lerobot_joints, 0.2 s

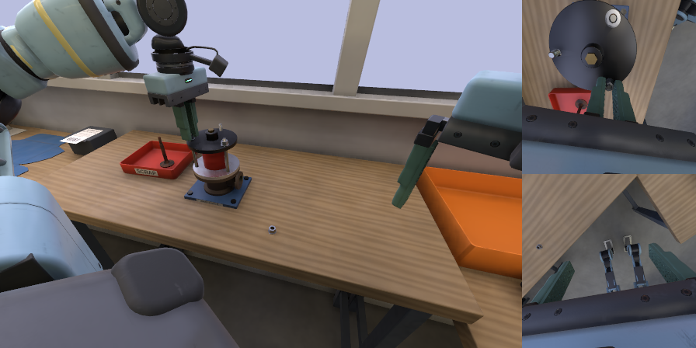R joints 153 9 -84 87 120 -101 82, 432 17 207, 0 0 -100, 0 -100 0, 110. L joints 31 107 25 108 114 -106 -45, 385 468 167, 0 0 -100, -94 -34 0, 12. Torso joints 320. Camera 203 63 357, 57 58 -58, 71 -70 0
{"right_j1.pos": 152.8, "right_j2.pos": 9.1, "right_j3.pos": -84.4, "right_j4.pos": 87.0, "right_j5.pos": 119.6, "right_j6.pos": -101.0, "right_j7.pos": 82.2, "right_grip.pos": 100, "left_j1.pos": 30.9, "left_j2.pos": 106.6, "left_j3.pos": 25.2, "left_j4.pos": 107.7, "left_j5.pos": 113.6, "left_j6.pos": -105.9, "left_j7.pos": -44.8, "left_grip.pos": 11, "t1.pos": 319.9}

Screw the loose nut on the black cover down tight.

{"right_j1.pos": 152.8, "right_j2.pos": 9.1, "right_j3.pos": -84.4, "right_j4.pos": 86.9, "right_j5.pos": 119.6, "right_j6.pos": -101.0, "right_j7.pos": 82.2, "right_grip.pos": 100, "left_j1.pos": 29.0, "left_j2.pos": 105.3, "left_j3.pos": 28.0, "left_j4.pos": 107.8, "left_j5.pos": 112.8, "left_j6.pos": -107.0, "left_j7.pos": -73.7, "left_grip.pos": 0, "t1.pos": 319.9}
